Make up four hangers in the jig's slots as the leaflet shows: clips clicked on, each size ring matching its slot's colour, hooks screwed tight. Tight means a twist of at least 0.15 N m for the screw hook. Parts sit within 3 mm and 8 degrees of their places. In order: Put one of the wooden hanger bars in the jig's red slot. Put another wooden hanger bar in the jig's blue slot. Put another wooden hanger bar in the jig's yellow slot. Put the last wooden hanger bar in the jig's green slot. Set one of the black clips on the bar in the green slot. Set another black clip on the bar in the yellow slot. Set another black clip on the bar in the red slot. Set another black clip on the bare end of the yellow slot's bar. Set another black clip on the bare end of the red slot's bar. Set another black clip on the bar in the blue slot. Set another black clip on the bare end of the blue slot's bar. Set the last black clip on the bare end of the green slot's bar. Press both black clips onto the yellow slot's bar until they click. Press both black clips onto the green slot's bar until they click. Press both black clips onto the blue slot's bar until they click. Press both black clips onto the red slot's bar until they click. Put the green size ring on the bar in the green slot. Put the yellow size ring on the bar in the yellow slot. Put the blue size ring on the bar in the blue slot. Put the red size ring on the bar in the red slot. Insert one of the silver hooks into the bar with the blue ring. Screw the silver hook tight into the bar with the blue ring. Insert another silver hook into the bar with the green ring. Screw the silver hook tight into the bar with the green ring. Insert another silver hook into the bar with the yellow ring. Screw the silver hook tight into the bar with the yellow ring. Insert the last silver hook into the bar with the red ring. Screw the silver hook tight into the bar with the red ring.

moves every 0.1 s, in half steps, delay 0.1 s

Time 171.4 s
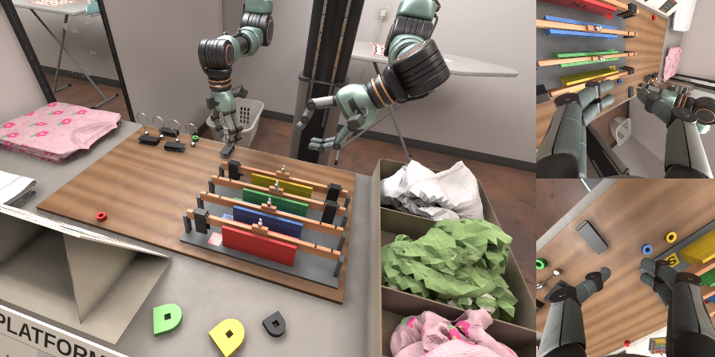C540 R475616436506600497577493437041t500470645i512529647m488529647e495558514 L527579383432571521433429523032t500525646i512476647m488476647e592543446

R489530561503432512500
R492536547503450508500
R494536529502470504500
R499526510
R502512502
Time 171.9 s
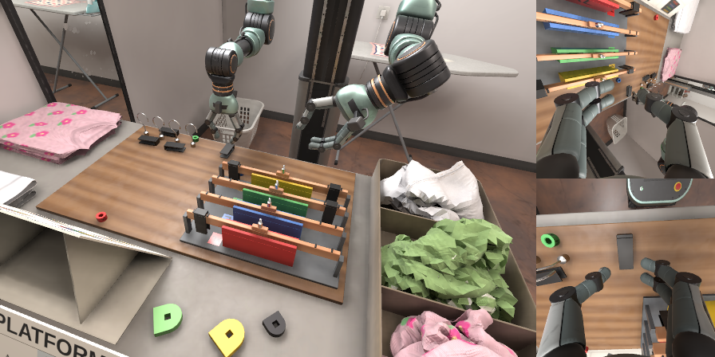C540 R472624446500600500596499472041t500470645i512529647m488529647e495559522 L527579383433571521432429521032t500525646i512476647m488476647e592542446

L502498502
hold
hold
R500510500500500502500
R500524498
R500536498
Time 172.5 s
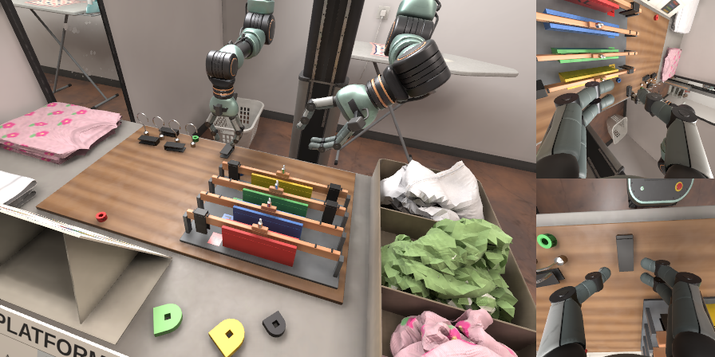C540 R472627446500600500596500472041t500470645i512529647m488529647e496559521 L527579383433571521432429521032t500525646i512476647m488476647e592542446

R500540500t500503500i500495500m500496500
R500534502t500511500i500488500m500488500
R500526502t500511500i500488500m500488500
R500518502t500511500i500489500m500488500
R500512502t500501500i500499500m500499500
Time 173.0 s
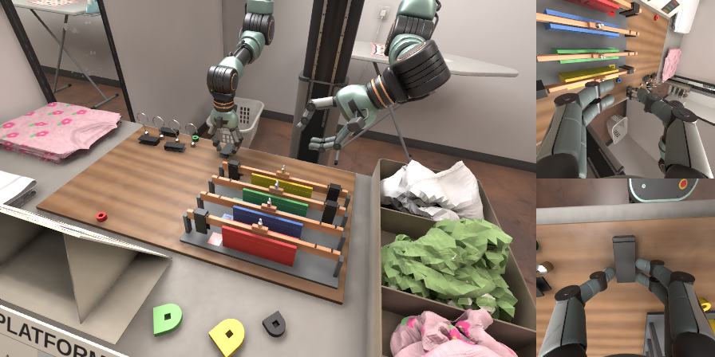C540 R472636445500600500596500472025t500478645i512520647m488520647e495559520 L527579383433571521432429521032t500525646i512476647m488476647e592542446

R500508504t500509497i500492497m500493497
Rt500518492i500486494m500487494
Rt500523489i500482492m500483492
Rm500484493
Rt500522490i500481493m500482493
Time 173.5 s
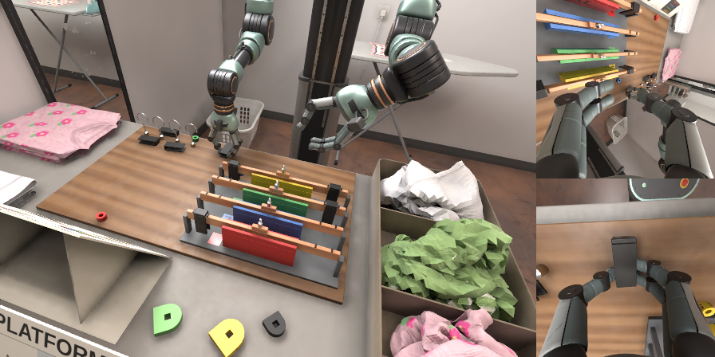C540 R472638445500600500596500472018t500482644i512517646m488517646e495558519 L527579383433571521432429521032t500525646i512476647m488476647e592542446

Ri500482493
R502496502
R500486500
R500472500
R502454500
R504438496500504498500
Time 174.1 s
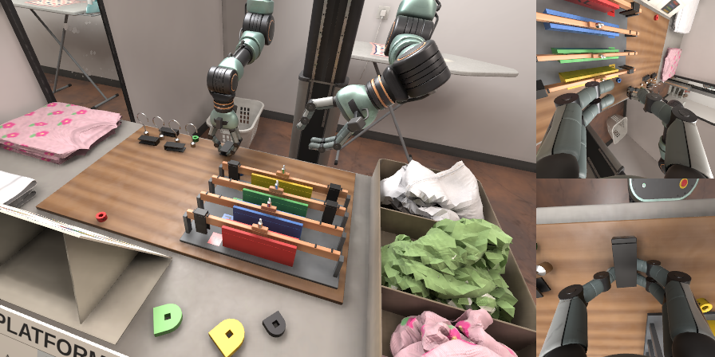C540 R472635445500600500596500472018t500482644i512517646m488517646e495559520 L527579383433571521432429521032t500525646i512476647m488476647e592542446

R511434483497514492500
R521438466497526486500
R536448443496540480500
R546458424496554472500
R553464413499564466500
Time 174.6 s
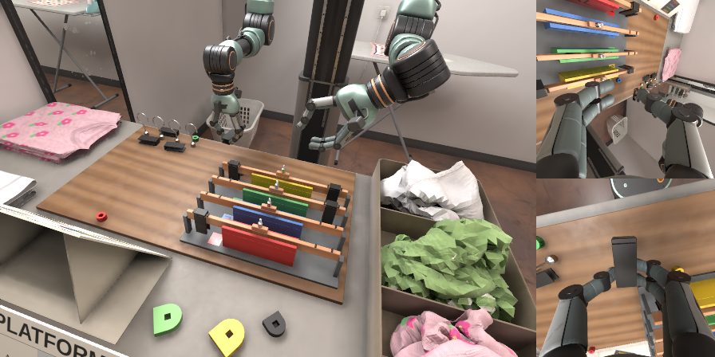C540 R477619438509600497588491454018t500482644i512517646m488517646e495558516 L527579383433571521432429521032t500525646i512476647m488476647e592542446

R557466413503564464500
R557460413507562461500 L500498504
R557454415511562461500
R556448421515560461500
R556442423517558461500
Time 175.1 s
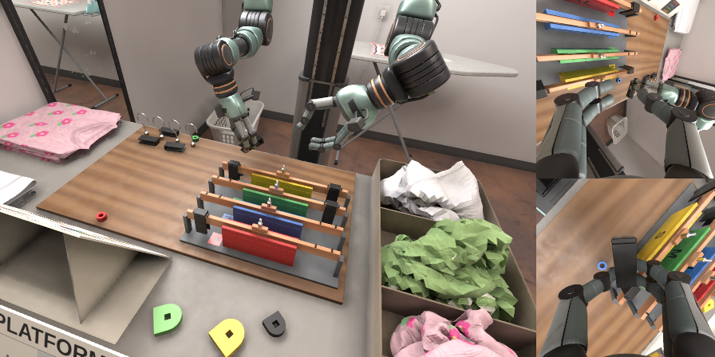C540 R495607411540591487534472410018t500482644i512517646m488517646e493552494 L527579383433571521432429521032t500525646i512476647m488476647e592543446

R552436428521554460500
R549436436523548460500
R544442444521542464500
R537454457520534470500
R529474468518526476500
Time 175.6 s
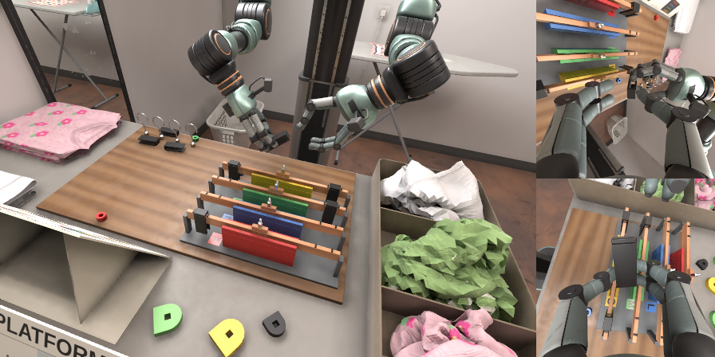C540 R507593393561577481486487402018t500482644i512517646m488517646e492545482 L527579383433571521432429521032t500525646i512476647m488476647e592543446

R520496476513518483500
R511510487507510491500
R504518500
R500512504
hold
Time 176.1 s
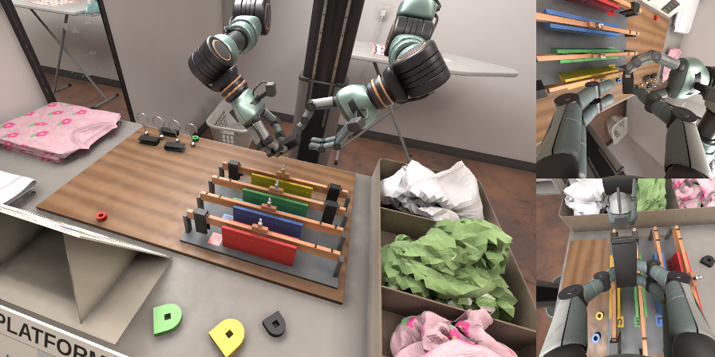C540 R513592387568571480471500404018t500482644i512517646m488517646e491541477 L527579383433571521432429521032t500525646i512476647m488476647e592543446

hold
hold
B503499495
B512496482
R498498500500502498500 B523492464
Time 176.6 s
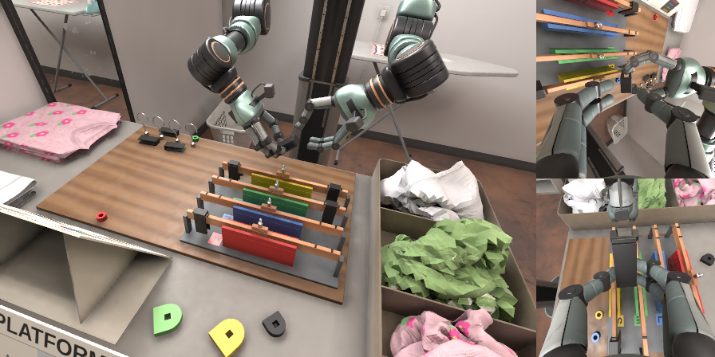C540 R509592388567571478469500405018t500482644i512517646m488517646e489542477 L524579383433570523433429523032t500525646i512476647m488476647e589543444

B532488450
B537485442
B537485441
B531488451
B522491465
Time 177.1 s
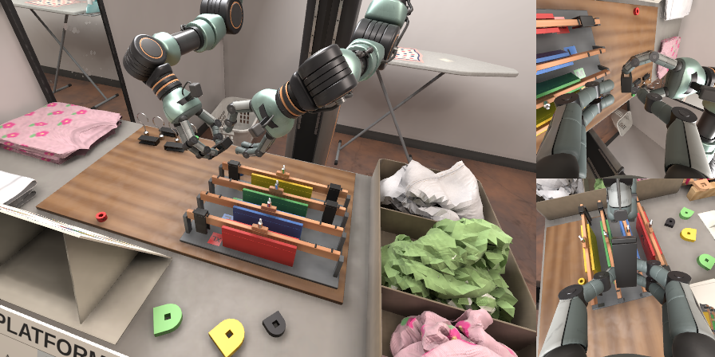C540 R470593384562570466451501413018t500482644i512517646m488517646e471541477 L484580376439571535438429534032t500525646i512476647m488476647e564542427

B510496482
hold
hold
hold
hold
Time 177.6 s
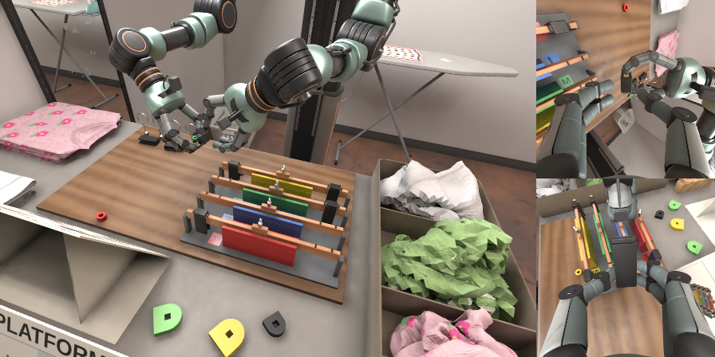C540 R464592387560570463447500415018t500482644i512517646m488517646e465542479 L477579379440571537440429538032t500525646i512476647m488476647e555543423

hold
R494502500
hold
hold
hold
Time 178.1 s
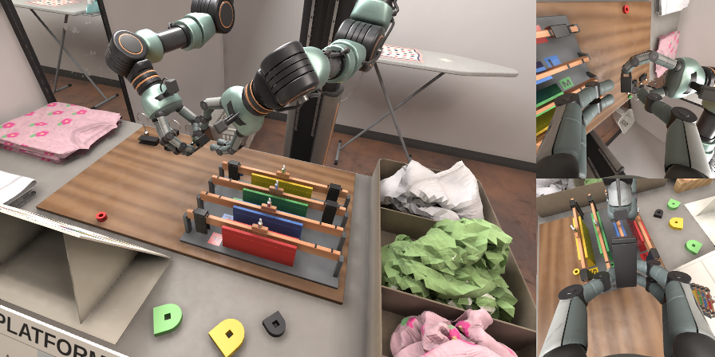C540 R462593386560570463447500415018t500482644i512517646m488517646e464542478 L475580377440571538440429537032t500525646i512476647m488476647e554543423

L495506508504496498500
L483516513508492495500
L477522516506494496500
R498498502 L477522516t500496500i500505500m500504500
L483518513t500495500m500505500
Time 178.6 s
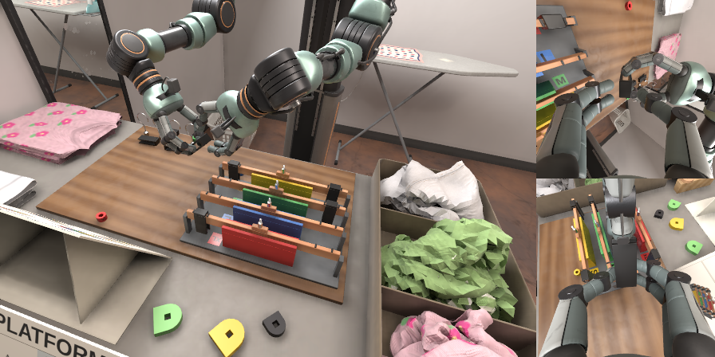C540 R462593386560570463447500415018t500482644i512517646m488517646e464542478 L472583380440571538437430532032t500525646i512476647m488476647e553542424

L491512513t500495500i500506500m500505500
L497506508t500495500i500506500m500505500
Lt500495500i500506500m500505500
Lt500495500i500506500m500505500
Lt500499500i500501500m500505500
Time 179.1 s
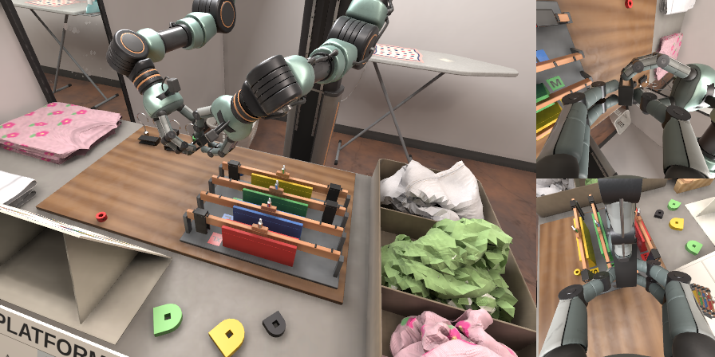C540 R462592386560571463447500415018t500482644i512517646m488517646e464542478 L470586382440571538437430532016t500518646i512484648m488484647e551542425

Lt500495498i500505498m500504498
Lt500485494i500512495m500510496
Rt500516494i500486495m500487496 Lt500477489i500518492m500516493
Rt500506498i500495499m500495499 Lt500476487i500519491m500518492
Rt500499500i500501500m500501500 Lt500476488i500520491m500519492
Rt500498500i500502500m500502500
Rt500497500i500503500m500503500
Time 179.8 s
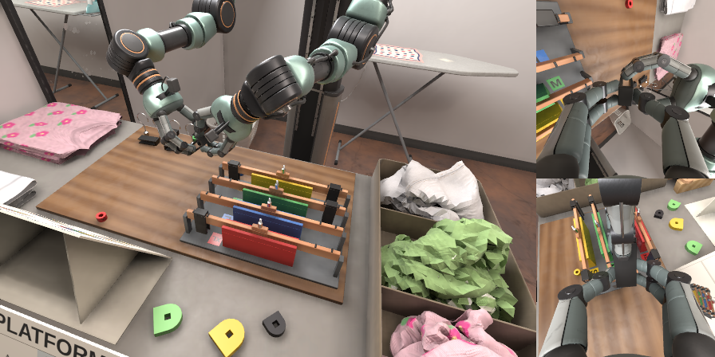C540 R462592386560570463447500415021t500481644i512518647m488518646e464542478 L470586382441571538437430532013t500515645i512485647m488485646e551542425

Rt500496500i500504500m500504500
Rt500493500i500507500m500507500
Rt500495501
hold
Rm500501500
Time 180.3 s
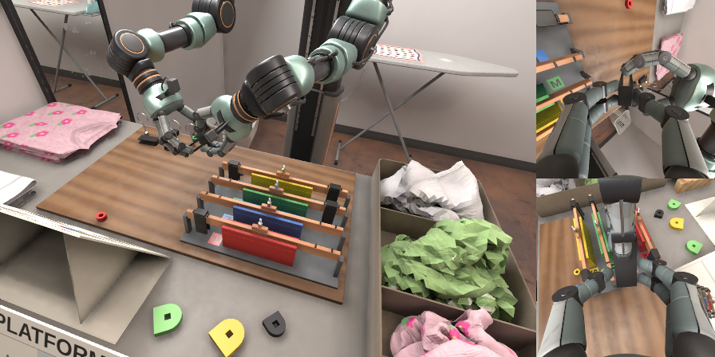C540 R462592386560571463447500415036t500473645i512526647m488526646e464542478 L470586382440571538437430532013t500515645i512485647m488485646e551542425

hold
R496492504
R493486509 L502494502
R487480513 L504482500
R483476515 L508472497496502500500
R485472511 L519474486486510499500
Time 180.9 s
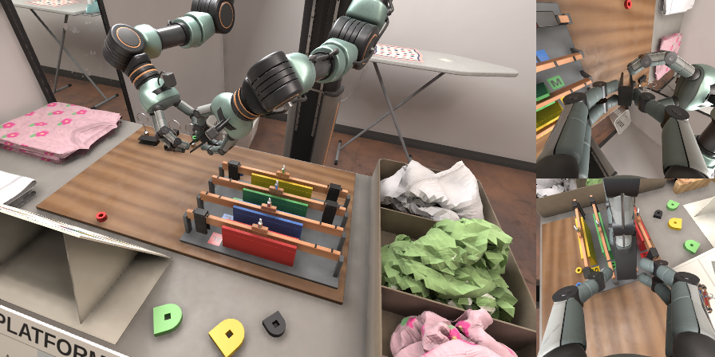C540 R460589387560571463447500415036t500473645i512526647m488526646e463542479 L470584381441571538437430533013t500515645i512485647m488485646e551542425

R491472509 L536488473476518498500
R500472502 L555504457465528495500
R512476495 L570520446457536493500
R519480490 L583526437453544492500
R521484490 L591526436453548490500
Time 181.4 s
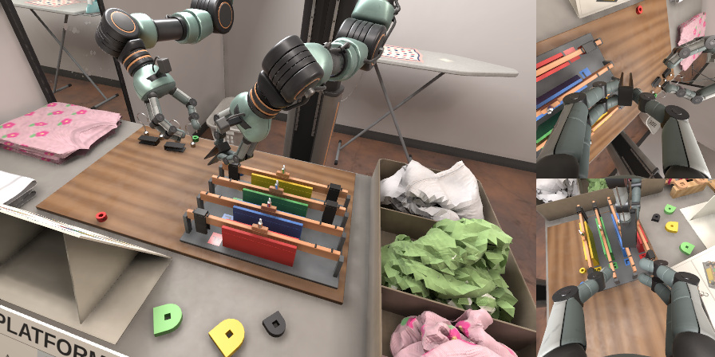C540 R459583388560570463447500415036t500473645i512526647m488526646e463542480 L484585370452583527447447566013t500515645i512485647m488485646e554542422

R517488493 L593522438457550485500
R512490497 L597518438459552483500
R506494500 L597510438462554481500
R502498502 L599506440466554479500
L600504444470554476500
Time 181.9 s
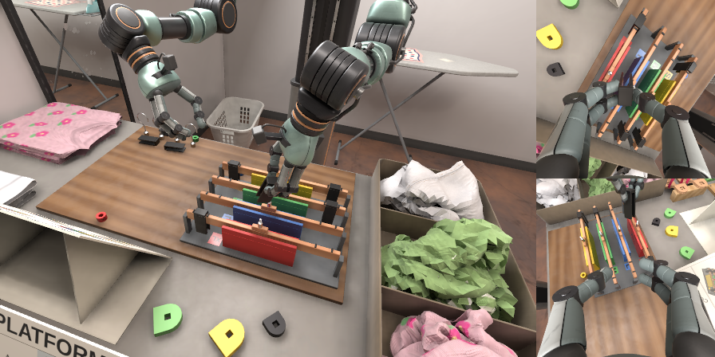C540 R462581386560571463447500415036t500473645i512526647m488526646e465542478 L510590352475596511484485597013t500515645i512485647m488485646e563541416

L598504448474552474500
L587510455480548476500
L571522464486538479500
L548534478491526487500
L527540492495514492500
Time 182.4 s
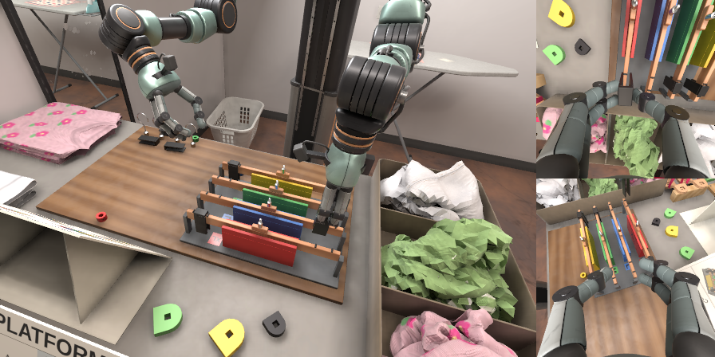C540 R463581386560571463447500415036t500473645i512526647m488526646e465542478 L534595338497600499524502597013t500515645i512485647m488485646e571540411

L512536499498506496500
L502524502498502498500
L500512504
hold
hold
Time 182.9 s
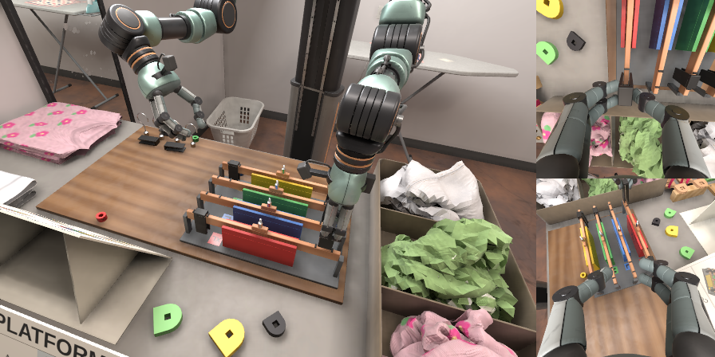C540 R462581386560571463447500415036t500473645i512526647m488526646e465542478 L537603338499600497529503596013t500515645i512485647m488485646e571540412

hold
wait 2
R500498504 L496496502
hold
R498498504
hold
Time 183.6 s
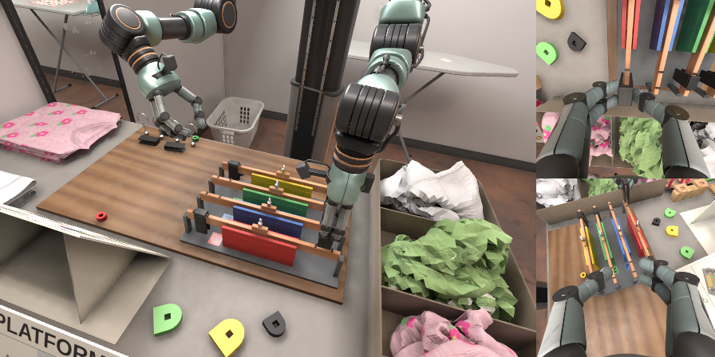C540 R462581386560571463447500415036t500473645i512526647m488526646e465542478 L536602337499600497529503596013t500515645i512485647m488485646e571540412

hold
L502502504
L502508506500502500500
L502508504
L500504504
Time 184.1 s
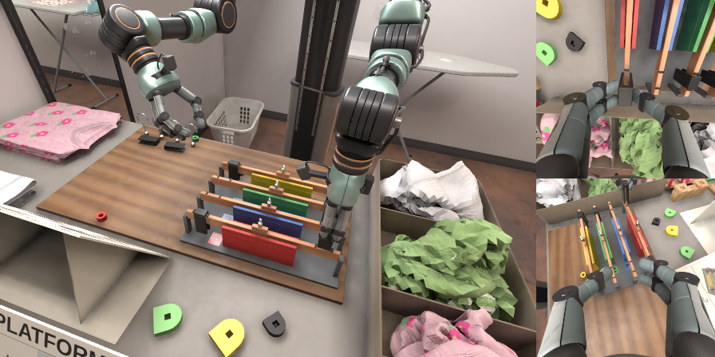C540 R462581386560571463447500415036t500473645i512526647m488526646e465542478 L536604338499600497530503595013t500515645i512485647m488485646e571540412

L500506502
L500512504
L500518504
L500524504
L500532502
